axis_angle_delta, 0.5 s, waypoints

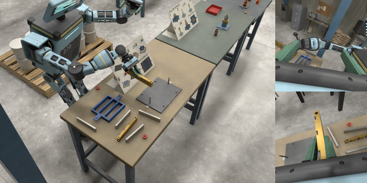R 717 -102 1136, 78 -21 -59, -26 -96 -1, 18. L 494 194 1412, 0 -100 -7, -99 -2 15, 110. Base. Camera 1212 -1227 2278, -28 63 -73, 91 42 1

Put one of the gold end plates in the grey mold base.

right position: -0.1 0.1 0.4; rotation: -0.27 -0.96 0.01 0.4; gripper: 0.9
left position: -0.2 0.1 0.1; rotation: -0.35 -0.71 -0.61 0.2
base: 7.5 2.5 3.0
